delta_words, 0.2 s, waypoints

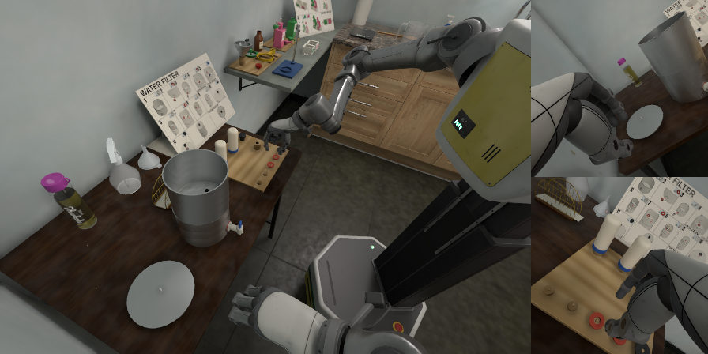R 88 612 712, -7 100 -7, -94 -4 35, 21, tips 14 25 134, 16 77 136, 7 47 80, -11 44 72. L 29 487 116, -34 93 16, 84 38 -40, 28, tips 15 -28 134, 25 -73 135, 7 -73 135, -11 -73 131. Base. Camera 710, 6 73 68, 100 -9 0

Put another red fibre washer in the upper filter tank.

R left 2 down 19 near 1 tipnear 1 close 1t500500500i500500500m499500500r500500500 L right 0 open 1t500501500i500500500 B500500500
